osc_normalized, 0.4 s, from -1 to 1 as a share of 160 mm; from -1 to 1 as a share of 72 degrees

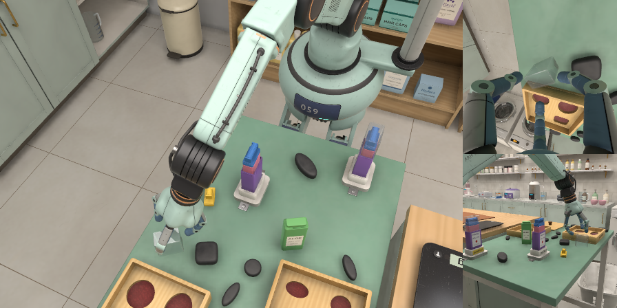R 637 -171 907, 20 -29 -94, 45 87 -17, 66, tips 0 -41 147, 36 21 147, -36 21 147. Camera 908 127 1678, -53 -27 -80, -40 92 -4

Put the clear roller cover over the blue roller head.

[0.001, -0.001, -0.189, 0.000, 0.000, 0.000, 0.55, 0.000, 0.102, 0.000, -0.075, -0.045, 0.001, 0.083, -0.044, 0.001]
